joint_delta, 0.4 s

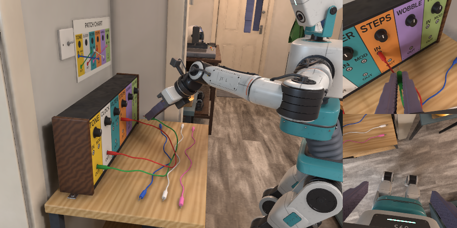R joints 157 1 -108 69 -23 104 -115, 304 28 427, 0 0 -100, 0 -100 0, 128. L joints 62 92 -61 119 71 -48 28, 521 416 139, 72 -7 -69, -11 -99 -1, 11. Torso joints 327. Camera 27 1216 499, 43 -83 -35, -88 -47 4

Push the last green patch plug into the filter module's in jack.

R500500500501500500500500 L513465541436387361684489
